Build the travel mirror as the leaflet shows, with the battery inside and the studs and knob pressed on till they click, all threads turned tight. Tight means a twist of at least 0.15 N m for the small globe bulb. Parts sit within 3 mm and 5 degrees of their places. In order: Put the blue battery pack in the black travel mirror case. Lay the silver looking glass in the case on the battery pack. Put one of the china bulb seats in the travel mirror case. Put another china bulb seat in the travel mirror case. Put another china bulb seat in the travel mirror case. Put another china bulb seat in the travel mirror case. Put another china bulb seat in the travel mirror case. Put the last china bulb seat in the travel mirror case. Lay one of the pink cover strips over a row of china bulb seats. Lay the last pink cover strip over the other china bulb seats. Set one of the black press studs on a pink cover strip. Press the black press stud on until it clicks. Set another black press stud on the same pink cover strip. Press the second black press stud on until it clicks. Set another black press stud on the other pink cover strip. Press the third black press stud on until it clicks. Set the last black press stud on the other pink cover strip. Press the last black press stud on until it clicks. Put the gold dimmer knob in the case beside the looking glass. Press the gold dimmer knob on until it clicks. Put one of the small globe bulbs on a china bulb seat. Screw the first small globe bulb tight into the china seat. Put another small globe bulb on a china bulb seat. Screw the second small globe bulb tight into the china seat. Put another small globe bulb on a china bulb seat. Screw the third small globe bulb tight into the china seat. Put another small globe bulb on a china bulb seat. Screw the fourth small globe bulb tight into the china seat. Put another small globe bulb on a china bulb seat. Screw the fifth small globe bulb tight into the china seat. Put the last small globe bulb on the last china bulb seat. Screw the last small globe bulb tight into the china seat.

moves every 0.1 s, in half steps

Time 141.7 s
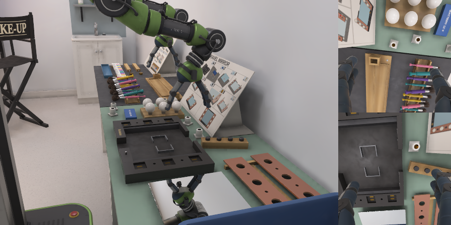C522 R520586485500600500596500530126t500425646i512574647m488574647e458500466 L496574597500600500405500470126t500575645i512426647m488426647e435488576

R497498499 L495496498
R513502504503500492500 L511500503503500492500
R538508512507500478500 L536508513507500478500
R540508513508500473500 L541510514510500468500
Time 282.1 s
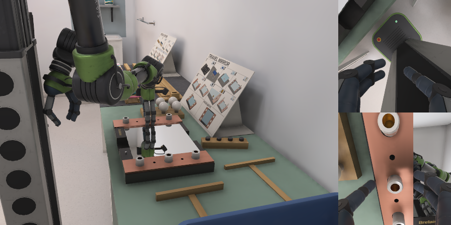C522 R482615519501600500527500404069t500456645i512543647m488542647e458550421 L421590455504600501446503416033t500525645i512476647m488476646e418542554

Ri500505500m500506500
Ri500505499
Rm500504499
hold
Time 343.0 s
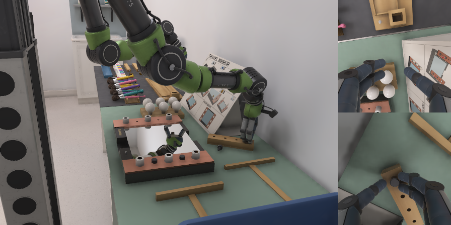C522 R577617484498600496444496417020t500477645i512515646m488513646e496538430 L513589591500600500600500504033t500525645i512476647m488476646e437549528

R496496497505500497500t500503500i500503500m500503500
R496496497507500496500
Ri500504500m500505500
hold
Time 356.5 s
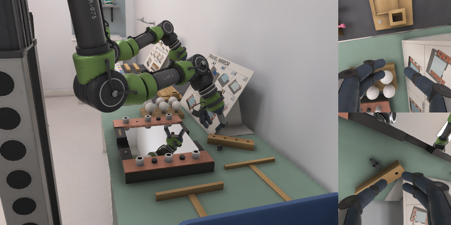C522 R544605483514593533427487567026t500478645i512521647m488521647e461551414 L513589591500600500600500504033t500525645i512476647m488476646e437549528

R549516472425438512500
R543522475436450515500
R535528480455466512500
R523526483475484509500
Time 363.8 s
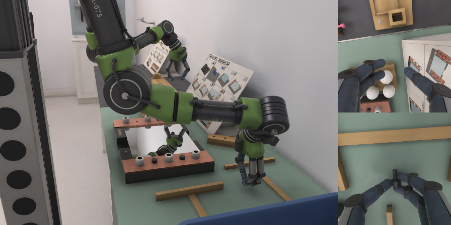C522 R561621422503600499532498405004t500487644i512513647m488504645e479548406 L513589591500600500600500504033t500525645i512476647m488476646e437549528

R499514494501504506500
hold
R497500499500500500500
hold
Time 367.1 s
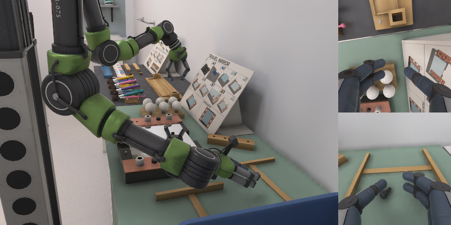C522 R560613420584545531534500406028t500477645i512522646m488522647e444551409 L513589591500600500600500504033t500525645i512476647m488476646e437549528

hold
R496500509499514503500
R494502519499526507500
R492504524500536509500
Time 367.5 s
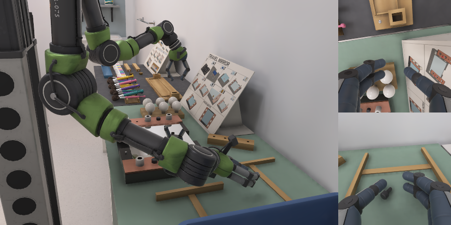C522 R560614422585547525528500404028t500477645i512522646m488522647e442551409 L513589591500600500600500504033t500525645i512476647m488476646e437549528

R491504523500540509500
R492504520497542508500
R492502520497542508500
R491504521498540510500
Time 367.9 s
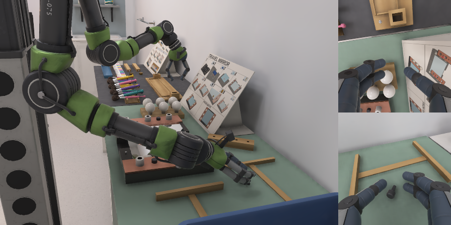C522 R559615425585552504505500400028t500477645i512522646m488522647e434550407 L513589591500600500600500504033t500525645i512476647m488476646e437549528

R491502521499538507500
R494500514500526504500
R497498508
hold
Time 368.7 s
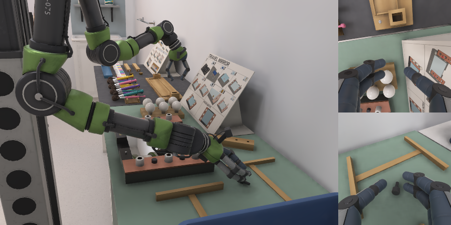C522 R558616427583555489487500401028t500477645i512522646m488522647e432549403 L513589591500600500600500504033t500525645i512476647m488476646e437549528

R497534495
R498530496
R498520496
hold
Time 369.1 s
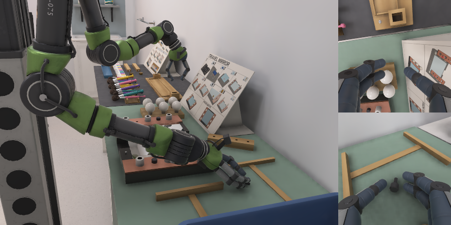C522 R558621427583554489486500401028t500477645i512522646m488522647e434550403 L513589591500600500600500504033t500525645i512476647m488476646e437549528

hold
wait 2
Rt500504500i500495500m500494500
hold
Rt500504500
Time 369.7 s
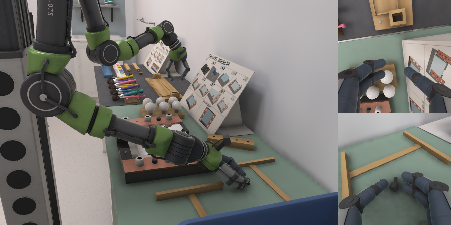C522 R558621427583554489486500401022t500480645i512519646m488519647e434550403 L513589591500600500600500504033t500525645i512476647m488476646e437549528

Rt500504500i500495500m500494500
Rt500504500i500495500m500494500
Rt500504500m500494500
Rt500504500i500495500m500494499
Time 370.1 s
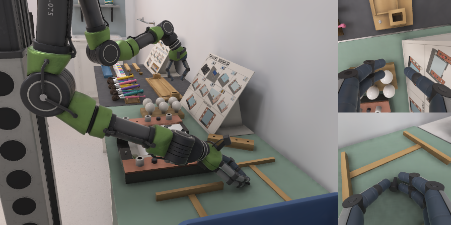C522 R558621427583554489486500401013t500484645i512514646m488513647e434550403 L513589591500600500600500504033t500525645i512476647m488476646e437549528

Rt500499500i500495500m500499499
Rt500499500i500495500
Ri500495500
Ri500495500
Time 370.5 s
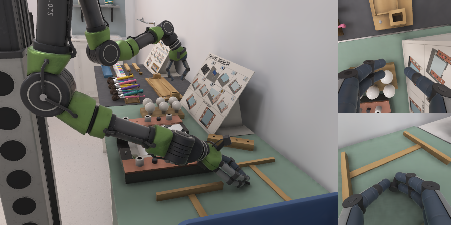C522 R558621427583554489486500401011t500483646i512509647m488513647e434550403 L513589591500600500600500504033t500525645i512476647m488476646e437549528

Ri500495500
Rt500503499i500499499m500498499
Rt500505499i500500499m500497499
hold
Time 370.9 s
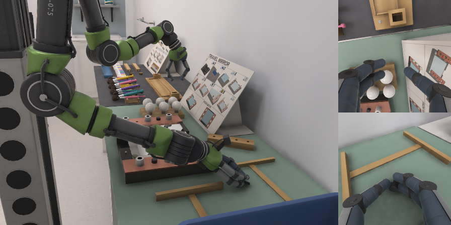C522 R558621427583554489486500401007t500485645i512506646m488513646e434550403 L513589591500600500600500504033t500525645i512476647m488476646e437549528

Ri500499500m500496499
Rm500495499
Rt500503499
Rm500494498
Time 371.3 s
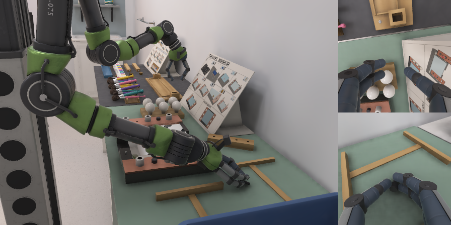C522 R558621427583554489486500401006t500486645i512505646m488513647e434550403 L513589591500600500600500504033t500525645i512476647m488476646e437549528

Rt500504499i500499499
R499498498m500494498
R499490498
R497478499i500499500m500493498
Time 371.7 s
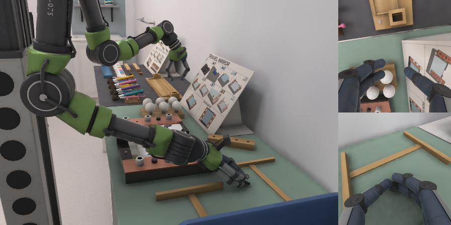C522 R558621427583554489486500401005t500486645i512504645m488513647e434550403 L513589591500600500600500504033t500525645i512476647m488476646e437549528

R495456503501498502500t500504498
R489436510500498504500
R475418526502496512500t500505498i500499500
R456410546502494521500m500492497
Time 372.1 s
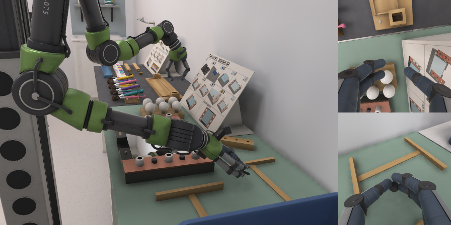C522 R556612429582557490488500401004t500487645i512503645m488513647e429548402 L513589591500600500600500504033t500525645i512476647m488476646e437549528

R431422570503492532500
R411444589504490538500m500491497
R400468602505490545500t500505498i500498499m500491496
R395484609505488549500t500506498m500490496
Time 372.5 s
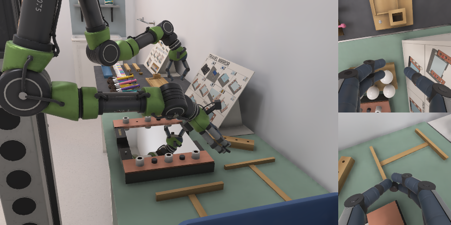C522 R543601443569572496493500400004t500487645i512502645m488512647e425546394 L513589591500600500600500504033t500525645i512476647m488476646e437549528

R394494612507488553500t500507498i500498499
R392496613506486555500
R392498613507486557500m500490496
R393496615508484559500
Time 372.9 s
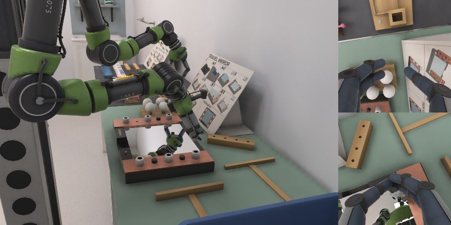C522 R524601462544590502500502400002t500487645i512501644m488512647e432548390 L513589591500600500600500504033t500525645i512476647m488476646e437549528

R393498615508484559500
R393498615508484559500
R391500616508484559500
R392500617507484557500
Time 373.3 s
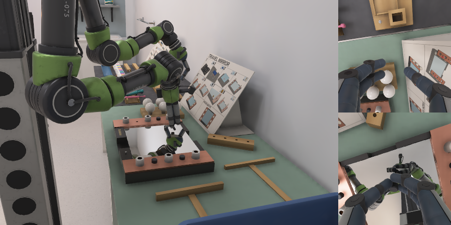C522 R506601482512599509507508401002t500487645i512501644m488512647e443550395 L513589591500600500600500504033t500525645i512476647m488476646e437549528

R394500616506484555500
R395500614506486551500
R400502607506488546500
R407506598507490539500
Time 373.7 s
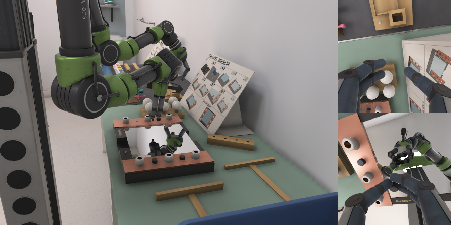C522 R488601501482598511512513402002t500487645i512501644m488512647e453552405 L513589591500600500600500504033t500525645i512476647m488476646e437549528

R422514584505492531500
R436522567506494524500
R456532546504496516500
R475538525
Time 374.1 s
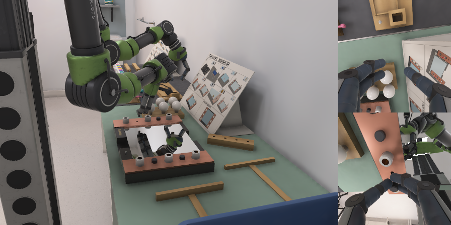C522 R476604514467594512514517402002t500487645i512501644m488512647e457551413 L513589591500600500600500504033t500525645i512476647m488476646e437549528

R487530509
hold
hold
hold
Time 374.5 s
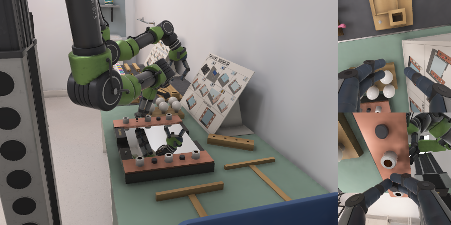C522 R474608515465593512514518403002t500487645i512501644m488512647e457551414 L513589591500600500600500504033t500525645i512476647m488476646e437549528

L476500485496500500500
Rt500505498m500489495 L451502471492498502500
L421504453486496503500
R499498498 L402506443481494503500
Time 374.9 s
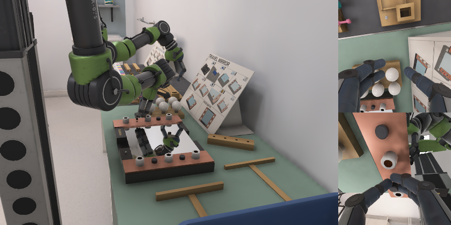C522 R474608515465593512514518403002t500487645i512501644m488512647e457551414 L506590587499600496600501505033t500525645i512476647m488476646e433550524

L385512431475492504500
L376520427471492504500
L371528425467492506500
L373534426465492507500
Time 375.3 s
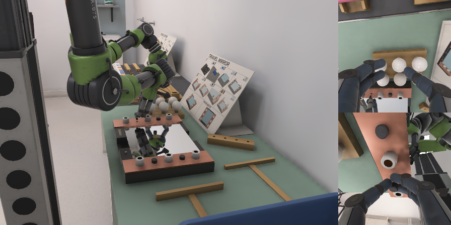C522 R474608515465593512514518403002t500487645i512501644m488512647e457551414 L486593575498598480600504509033t500525645i512476647m488476646e423552513

L380536430467492506500
L391534435471492506500
L408532444478494505500
L421528453482496505500
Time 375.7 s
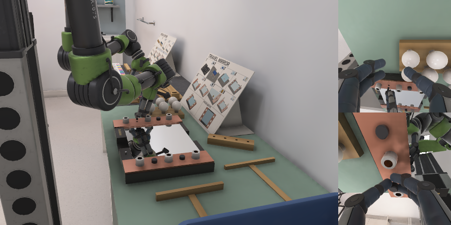C522 R474608515465593512514518403002t500487645i512501644m488512647e457551414 L467599564497593463599508513033t500525645i512476647m488476646e419551502

L438524463488498504500
L451518471492498502500
L470510482
hold
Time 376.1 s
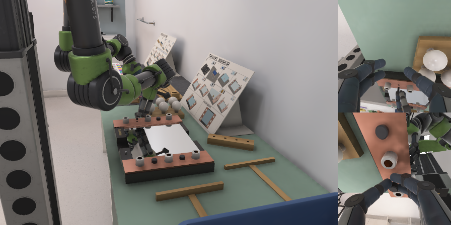C522 R474608515465593512514518403002t500487645i512501644m488512647e457551414 L458602559497591458599510514033t500525645i512476647m488476646e418550497

L495500496
hold
hold
R499502498501500502500
R499504498503500505500
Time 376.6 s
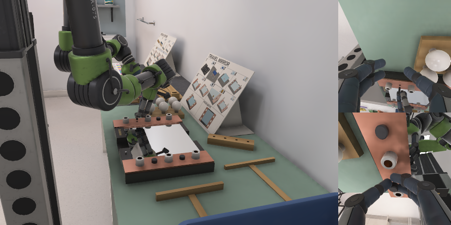C522 R474608515465593512514518403002t500487645i512501644m488512647e457551414 L458603558496591458599510514033t500525645i512476647m488476646e418550497

R500508500
R500508500504500503500
R497508499
R497508499
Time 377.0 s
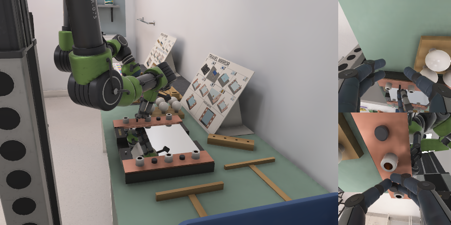C522 R474610515463592514513520403002t500487645i512501644m488512647e458551415 L458603558496591458599510514033t500525645i512476647m488476646e418550497

R496510497
R499510498
R499510498
R499510498
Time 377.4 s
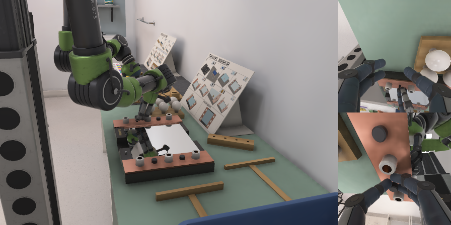C522 R474612515463592514513520403002t500487645i512501644m488512647e458551415 L458603558496591458599510514033t500525645i512476647m488476646e418550497

R499508498
hold
R499498498
hold
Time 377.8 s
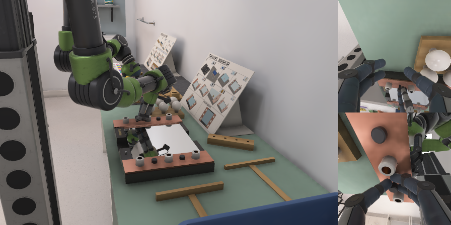C522 R474612515463592514513520403002t500487645i512501644m488511646e458551415 L458603558496591458599510514033t500525645i512476647m488476646e418550497

R497498499
hold
hold
hold
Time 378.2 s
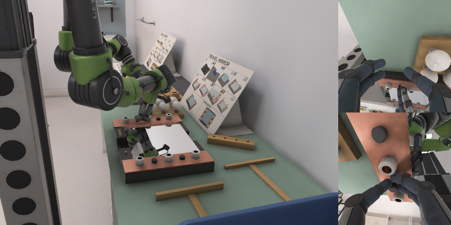C522 R474612515463592514513520403002t500487645i512501644m488511646e458551415 L458603558496591458599510514033t500525645i512476647m488476646e418550497

hold
hold
R498498496
R498500496499500498500
R498502496
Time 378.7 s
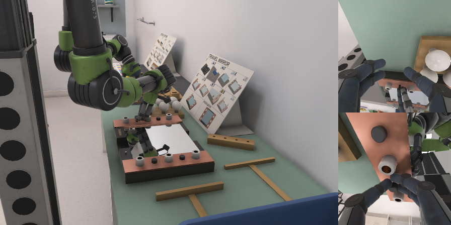C522 R474612515463592514513520403002t500487645i512501644m488511646e458551415 L458603558496591458599510514033t500525645i512476647m488476646e418550497

R499504498
R499504498
hold
hold
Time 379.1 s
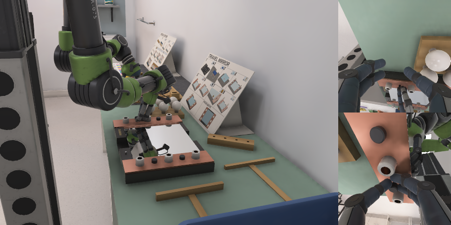C522 R474613515464592513514519403002t500487645i512501644m488511646e458551415 L458603558496591458599510514033t500525645i512476647m488476646e418550497

hold
Rt500504499m500493498
R499498498t500501500m500498500
R499496498t500499500i500501500m500501500
R499494498t500498499i500503500m500502499
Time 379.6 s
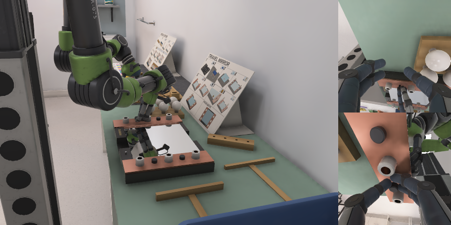C522 R474612515464592513514519403005t500485646i512501644m488513647e458551415 L458603558496591458599510514033t500525645i512476647m488476646e418550497

Rt500496499i500504500m500503499
R499494498t500494500i500508501m500505500
Ri500514502m500505501
R497494499t500498501i500513502
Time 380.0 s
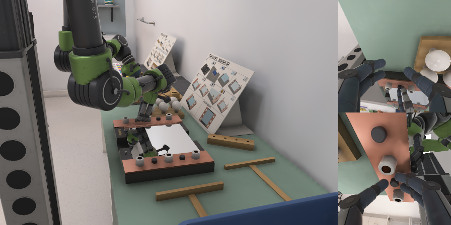C522 R474612515464592513514519403017t500480645i512511645m488518647e458551415 L458603558496591458599510514033t500525645i512476647m488476646e418550497

R497490499i500510501m500502500
R496482497i500505501
R498472496
R499468498
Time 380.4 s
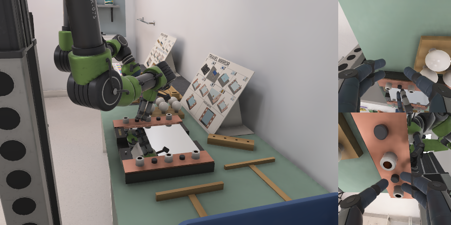C522 R474608515464592513514519403021t500480646i512518646m488519647e457551414 L458603558496591458599510514033t500525645i512476647m488476646e418550497

R499476498i500501500
R499486498
hold
hold
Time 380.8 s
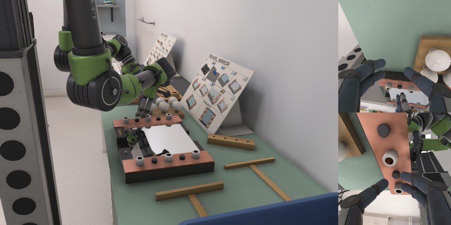C522 R474606515464592513514519403022t500480646i512519646m488519647e457551414 L458603558496591458599510514033t500525645i512476647m488476646e418550497

hold
R497498495497492490500
R495496491496484479500
R493494490494476471500
R494496488493476470500
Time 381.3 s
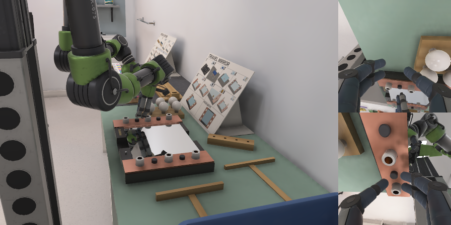C522 R474606514472595509522516404022t500480646i512519646m488519647e457551414 L458603558496591458599510514033t500525645i512476647m488476646e418550497

R493496490492474468500
R494498489494476467500
R493500490494476467500
R493506490493476470500
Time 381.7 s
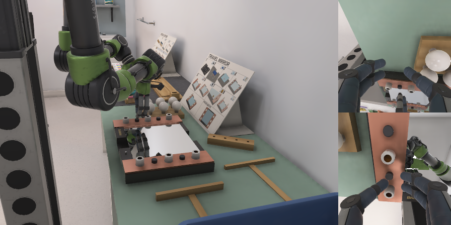C522 R473606512490599503538506408022t500480646i512519646m488519647e456551414 L458603558496591458599510514033t500525645i512476647m488476646e418550497

R494514492495482478500
R497522495
R498524496
R498524496
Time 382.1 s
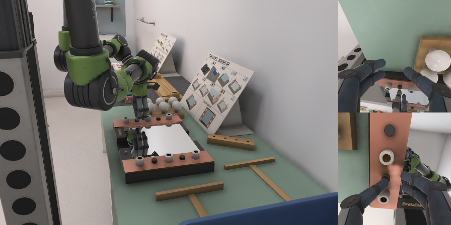C522 R473609512499600500546500411022t500480646i512519646m488519647e456551414 L458603558496591458599510514033t500525645i512476647m488476646e418550497

R498522496
R499518498
R500518496
Rt500498501
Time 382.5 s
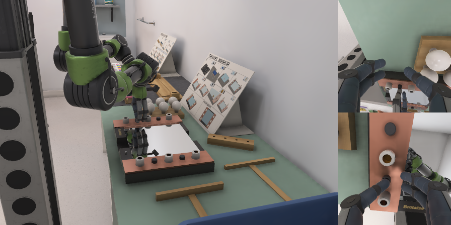C522 R473611512499600501546501411019t500482644i512519646m488519647e456551414 L457603558496591458599510514033t500525645i512476647m488476646e418550497

Rt500496501
hold
Rt500495502
hold
R502504495t500495503
R500488496t500494503
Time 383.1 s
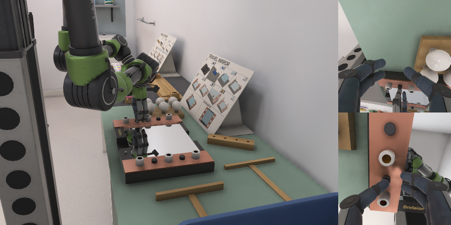C522 R473611512499600501546501411021t500481645i512519646m488519647e456551413 L458603558496591458599510514033t500525645i512476647m488476646e418550497

R500474496
R499466498
R499466498499500498500t500501500
R499470498t500503499
